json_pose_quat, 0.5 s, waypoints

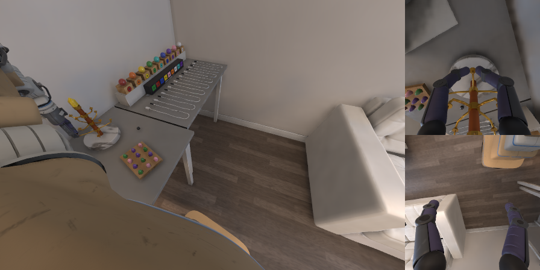R 340 -374 302, 0 0 -100, 0 100 0, 126, tips 0 -74 146, 0 74 147. L 119 775 97, 0 0 -100, 30 96 0, 9, tips 0 13 146, 0 -12 146. Base. Head 32 50. Camera 87 44 586, 54 34 -77, 53 -85 0
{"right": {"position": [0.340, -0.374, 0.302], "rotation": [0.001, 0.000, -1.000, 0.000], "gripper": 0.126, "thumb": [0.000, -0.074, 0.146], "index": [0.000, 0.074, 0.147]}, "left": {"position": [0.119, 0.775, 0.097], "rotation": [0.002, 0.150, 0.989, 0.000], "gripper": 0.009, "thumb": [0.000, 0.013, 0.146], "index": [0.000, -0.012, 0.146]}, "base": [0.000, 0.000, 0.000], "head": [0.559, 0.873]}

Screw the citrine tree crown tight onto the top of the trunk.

{"right": {"position": [0.340, -0.375, 0.302]}, "left": {"position": [0.119, 0.774, 0.097], "rotation": [0.001, 0.150, 0.989, -0.002], "gripper": 0.030, "thumb": [0.000, 0.026, 0.146], "index": [0.000, -0.023, 0.146]}, "head": [0.557, 0.873]}
